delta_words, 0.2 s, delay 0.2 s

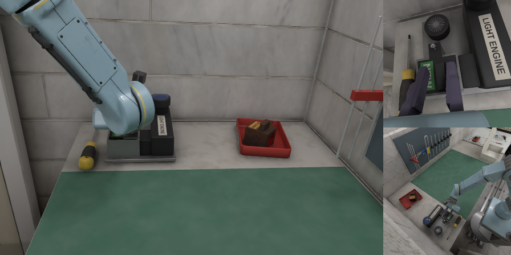R -123 345 681, -10 57 81, 99 0 13, 27. Base. Camera 433, 2 45 89, 100 -5 0

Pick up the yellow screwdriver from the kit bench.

R left 37 up 32 near 14 open 23
